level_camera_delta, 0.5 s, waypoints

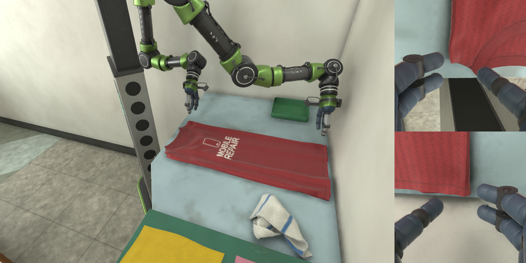R 490 577 744, 4 99 -15, 28 13 95, 33, tips 0 -26 146, 12 24 147, -12 24 147. L -64 577 964, -6 99 -15, -36 -16 -92, 33, tips 0 25 146, 12 -24 147, -12 -24 147. Base. Camera 676, -4 60 80, 100 6 0

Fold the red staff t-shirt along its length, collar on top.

R500444500501500500501t500500500i500500500m500500500 L500444500501500500499t500500500i500500500m500499500
